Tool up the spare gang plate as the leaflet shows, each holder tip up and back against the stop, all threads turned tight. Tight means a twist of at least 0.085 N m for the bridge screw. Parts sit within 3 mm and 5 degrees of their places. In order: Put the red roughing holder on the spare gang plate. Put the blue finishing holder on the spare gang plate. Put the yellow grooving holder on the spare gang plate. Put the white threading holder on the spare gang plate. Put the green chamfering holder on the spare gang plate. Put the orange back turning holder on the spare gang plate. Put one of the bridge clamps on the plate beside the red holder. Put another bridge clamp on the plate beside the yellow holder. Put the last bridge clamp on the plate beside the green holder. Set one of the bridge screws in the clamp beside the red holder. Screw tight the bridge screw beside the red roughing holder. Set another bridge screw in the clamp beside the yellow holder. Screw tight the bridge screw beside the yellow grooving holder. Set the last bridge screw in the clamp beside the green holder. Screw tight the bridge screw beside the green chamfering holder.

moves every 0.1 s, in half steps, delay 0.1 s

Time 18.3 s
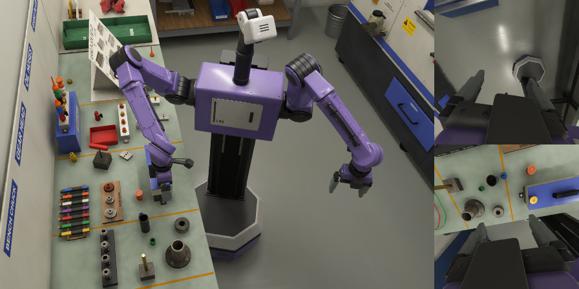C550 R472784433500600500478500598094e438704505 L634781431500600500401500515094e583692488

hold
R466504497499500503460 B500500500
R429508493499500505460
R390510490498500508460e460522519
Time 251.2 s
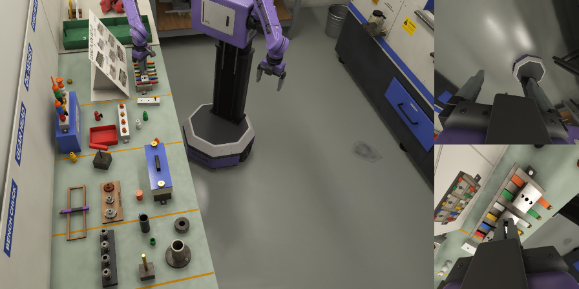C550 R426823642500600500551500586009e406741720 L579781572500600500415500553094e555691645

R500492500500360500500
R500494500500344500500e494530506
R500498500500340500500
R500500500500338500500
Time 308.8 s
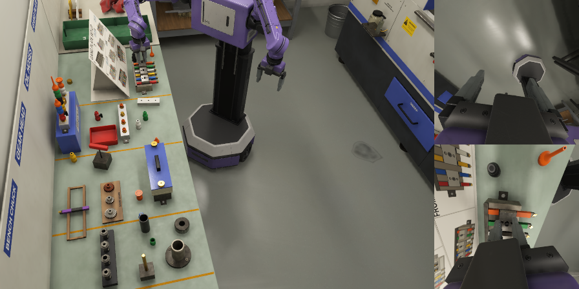C550 R422823658500600500584500554024e406772740 L579781573500600500415500553094e555691645

hold
hold
hold
R500500500500550500476e500502500
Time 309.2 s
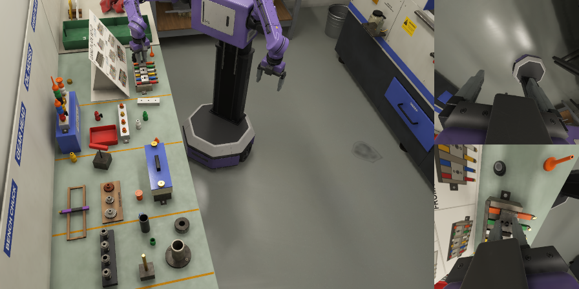C550 R422823658500600500580500560024e406772740 L579781573500600500415500553094e555692645

R500500500500598500500
R500500500500638500500
R500500500500654500500e498490501
R500500500500660500500
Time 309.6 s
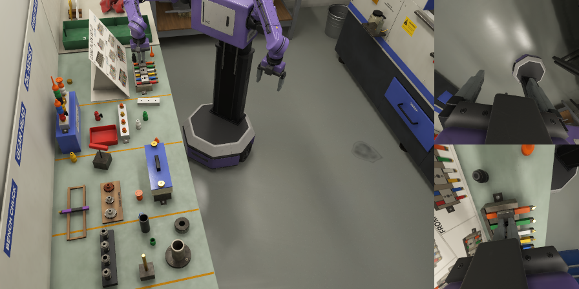C550 R422823658500600500599500514009e406772740 L579781573500600500415500553094e555692645

R500500500500662500500
R500500500501662502500e499492498
R500500500501662502500
R500500500500662500500
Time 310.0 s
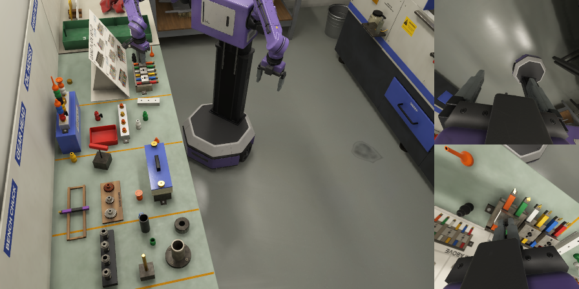C550 R422823658500600500573500432009e406770741 L579781572500600500415500553094e555692645

R500500500500662500500e499492498
R500500500500662500500
R500500500502662499500
R498500501502662499500e499494498
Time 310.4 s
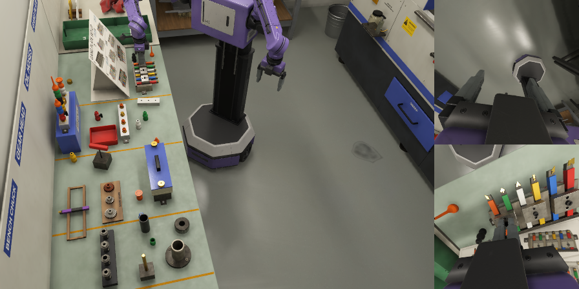C550 R422823658500600500494500400009e406768741 L579781572500600500415500553094e555691645

R498500501502662499500
R498500501501662502500
R498500501501662502500e499494498
R498500501501662502500
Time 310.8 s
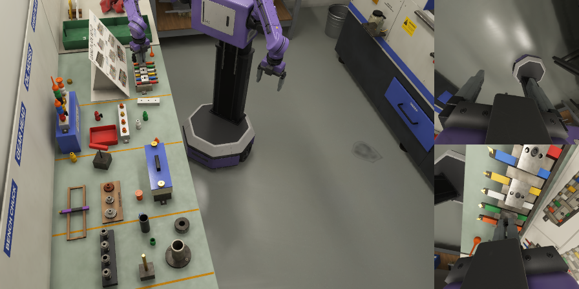C550 R422823658500600500419500442009e405767740 L579781572500600500415500553094e555691645

R498500501500662500500
R500500500500662500500
R500500500500662500500e499492498
R501500502500662500500
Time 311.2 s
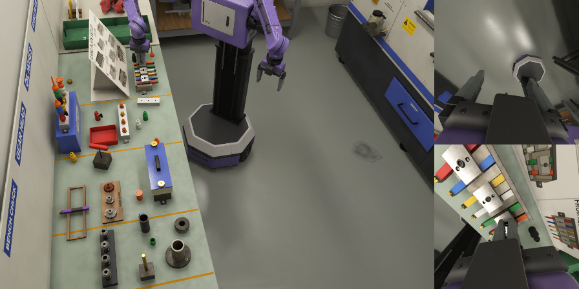C550 R422823658500600500404500527009e405765740 L579781572500600500415500553094e555691645

R501500502500662500500e500496500
R501500502500662500500
R501500502502662499500
R501500502502662499500e500496496
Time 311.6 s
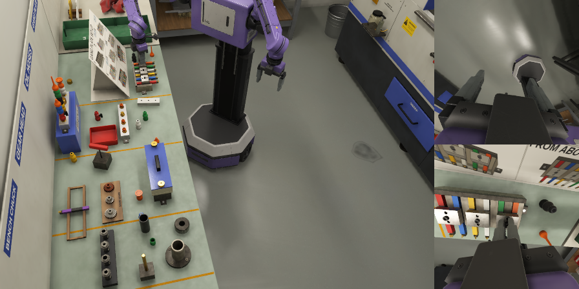C550 R422823658500600500460500592009e405764740 L578781572500600500415500553094e555692645

R501500502502654499500
R500500500500612500500
R500500500500564500500
hold
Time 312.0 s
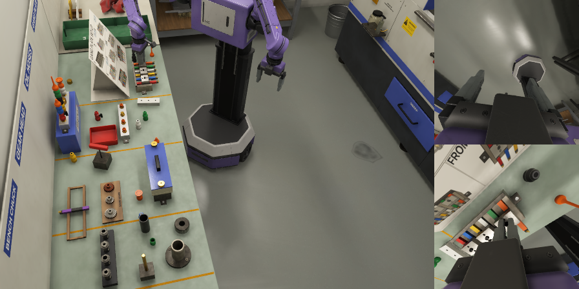C550 R422823658501600500534499594009e405763740 L578781572500600500415500553094e555692645

hold
hold
hold
R500500500500452500515
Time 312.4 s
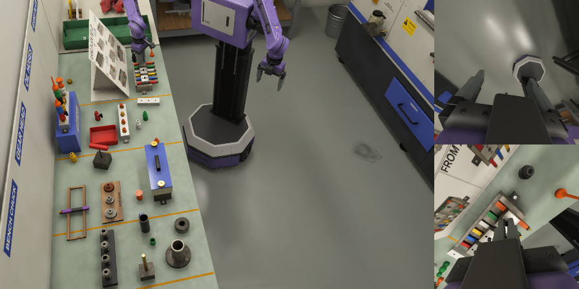C550 R422823658501600500540499592009e405763740 L579781572500600500415500553094e555692645

R500498500500402500500e501510502
R500498500500362500500
R500496500500346500500
R500496500500340500500
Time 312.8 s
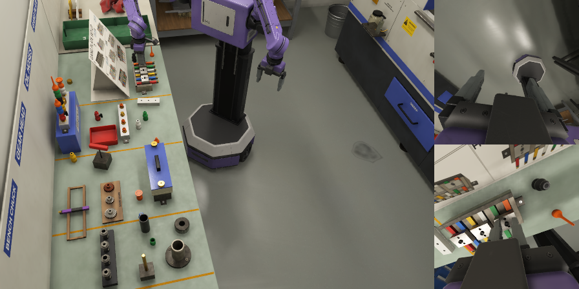C550 R422823658501600501491500600024e405764740 L579781572500600500415500553094e555691645

R500498500500338500500e500506500
R500498500500338500500
R500500500499338498500
R500500500499338498500e502514503
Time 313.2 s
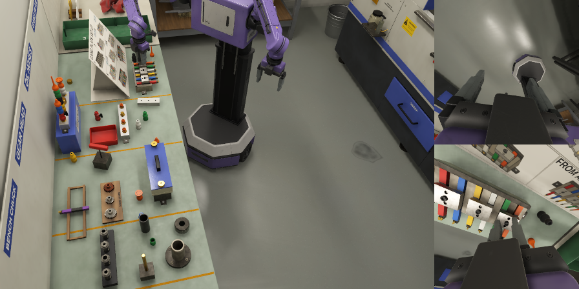C550 R422823658500600501417500556024e405765740 L579781573500600500415500553094e555692645

R500500500499338498500
R500500500500338500500
R500500500498338501500
R500500500498338501500e502512503
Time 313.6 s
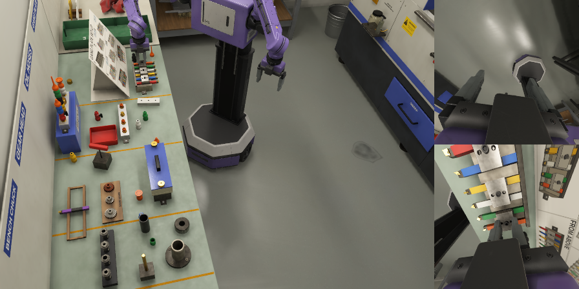C550 R422823658500600500404500472024e405766740 L579781573500600500415500553094e555691645

R500500500500338500500
R501500502500338500500
R500500500500338500500
R500498500500338500500e501510502
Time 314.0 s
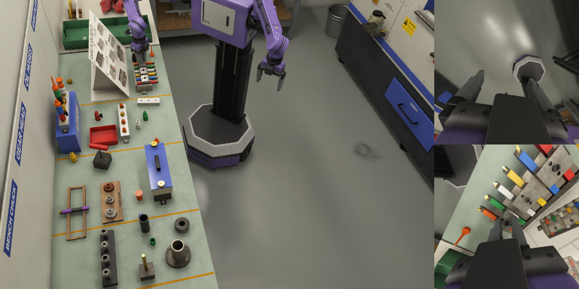C550 R422823658500600500462500408024e405768740 L579781573500600500415500553094e555692645

R500500500500338500500
R502500499500338500500
R500500500499338498500e503512501
R500500500499338498500
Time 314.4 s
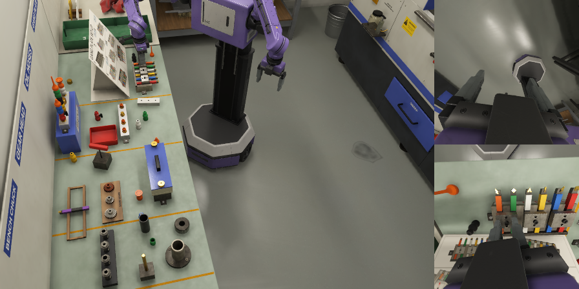C550 R422823658500600500548500412024e406769740 L579781572500600500415500553094e555692645

R501500502499338498500
R500502500500338500500e502512499
R500502500500338500500
R500504500500338500500e503516501
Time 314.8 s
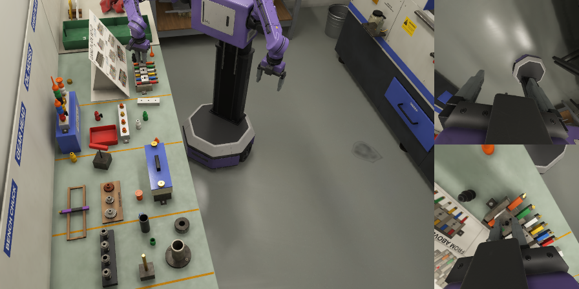C550 R422823658500600500598500481024e406771740 L579781573500600500415500553094e555691645

R500504500499346498500
R500504500499388498500
R500502500499436498500
hold
